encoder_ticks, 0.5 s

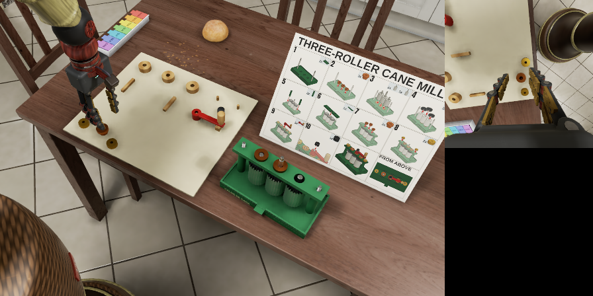R joints -45 20 35 100 -1 25 -72, 380 354 107, 0 -1 -100, -88 -48 0, 50. Torso joints 261. Camera 356 -373 898, 26 51 -82, 90 -44 1
1531,2278,2445,3190,2037,2327,1229,50,261

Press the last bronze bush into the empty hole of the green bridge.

1493,2321,2465,3166,2049,2285,1250,50,261
